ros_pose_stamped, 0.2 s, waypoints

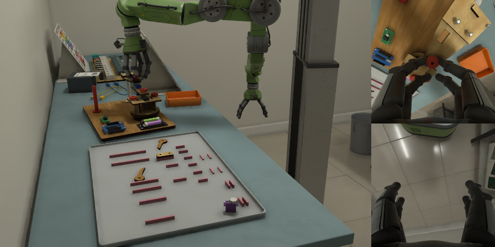R 71 -459 598, 0 0 -100, 99 13 0, 126, tips 18 -74 147, 18 74 147, -18 74 147, -18 -74 147. L 554 140 972, -9 5 -99, -46 -89 0, 19, tips 18 16 147, 18 -19 147, -18 -11 144, -18 13 145. Base. Camera 270 1523 1314, 8 -93 -36, -100 -7 -3
right_pose: {position: {x: 0.0708, y: -0.4586, z: 0.5979}, orientation: {x: -0.659, y: -0.752, z: -0.001, w: 0.001}}
right_gripper: {position: 0.1261}
right_thumb: {thumb_x: 0.0184, thumb_y: -0.0739, thumb_z: 0.1467}
right_index: {index_x: 0.0184, index_y: 0.0737, index_z: 0.1467}
right_middle: {middle_x: -0.0184, middle_y: 0.0737, middle_z: 0.1467}
right_ring: {ring_x: -0.0184, ring_y: -0.0737, ring_z: 0.1467}
left_pose: {position: {x: 0.5542, y: 0.1398, z: 0.9719}, orientation: {x: -0.971, y: 0.234, z: 0.050, w: 0.013}}
left_gripper: {position: 0.0194}
left_thumb: {thumb_x: 0.0185, thumb_y: 0.0159, thumb_z: 0.1468}
left_index: {index_x: 0.0184, index_y: -0.0195, index_z: 0.1466}
left_middle: {middle_x: -0.0184, middle_y: -0.0105, middle_z: 0.1445}
left_ring: {ring_x: -0.0184, ring_y: 0.0127, ring_z: 0.1446}
base: {forward: 0.0000, left: 0.0000, turn_left: 0.000}

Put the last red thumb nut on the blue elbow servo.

right_pose: {position: {x: 0.0709, y: -0.4584, z: 0.5980}, orientation: {x: -0.659, y: -0.752, z: -0.001, w: 0.001}}
right_thumb: {thumb_x: 0.0184, thumb_y: -0.0738, thumb_z: 0.1467}
right_index: {index_x: 0.0184, index_y: 0.0736, index_z: 0.1467}
right_middle: {middle_x: -0.0184, middle_y: 0.0736, middle_z: 0.1467}
right_ring: {ring_x: -0.0184, ring_y: -0.0736, ring_z: 0.1467}
left_pose: {position: {x: 0.5539, y: 0.1394, z: 0.9724}, orientation: {x: -0.971, y: 0.234, z: 0.051, w: 0.014}}
left_gripper: {position: 0.0191}
left_thumb: {thumb_x: 0.0185, thumb_y: 0.0165, thumb_z: 0.1473}
left_index: {index_x: 0.0184, index_y: -0.0200, index_z: 0.1471}
left_middle: {middle_x: -0.0184, middle_y: -0.0094, middle_z: 0.1437}
left_ring: {ring_x: -0.0184, ring_y: 0.0115, ring_z: 0.1439}
base: {forward: 0.0000, left: -0.0001, turn_left: 0.000}
